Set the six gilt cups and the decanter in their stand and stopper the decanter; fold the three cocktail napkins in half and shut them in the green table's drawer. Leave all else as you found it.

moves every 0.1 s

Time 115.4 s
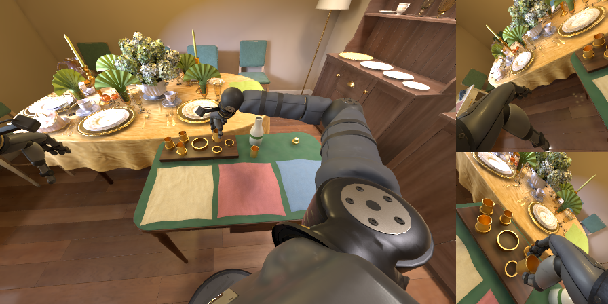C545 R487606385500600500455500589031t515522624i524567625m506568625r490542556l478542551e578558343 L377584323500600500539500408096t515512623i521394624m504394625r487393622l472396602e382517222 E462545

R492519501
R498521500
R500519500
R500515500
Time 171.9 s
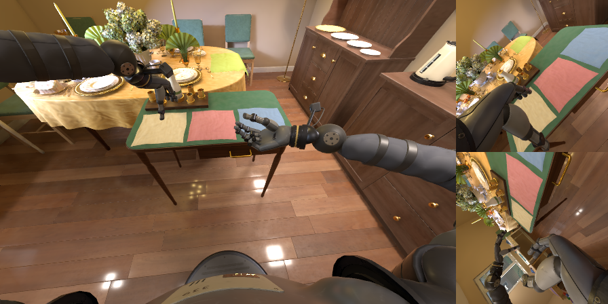C550 R510570340414455522461588529042t515518624i524575625m507575625r490540566l479539560e628563280 L444583374500600500484500401096t515512623i521394624m504394625r487393622l472396602e395515286 E494550

R499491528453519543500e490523512
R504497528454518543500
R507501526455517544500
R509508524456516544500e487525509
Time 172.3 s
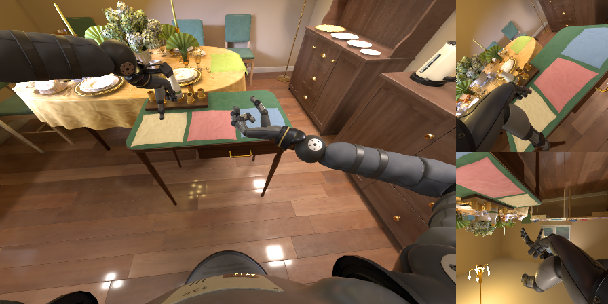C550 R513567355464450578414551493042t515518624i524575625m507575625r490540566l479539560e623573285 L444582374500600500484500401096t515512623i521394624m504394625r487393622l472396602e395515286 E494550

R510514521458516543500e487522509
R511519517460516543500e486523507
R511524513462515542500e486525504
R510528509464515541500e486525502
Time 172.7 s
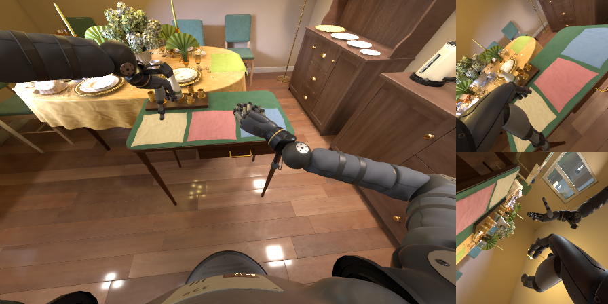C550 R519578364504498600401484504042t515518624i524575625m507575625r490540566l479539560e617584288 L444583374500600500484500401096t515512623i521394624m504394625r487393622l472396602e395515286 E494550

R509530504466516539500e485525501
R508531499469517536500e486523500
R507532496472517533500e486522499
R506530493474517531500e487521497
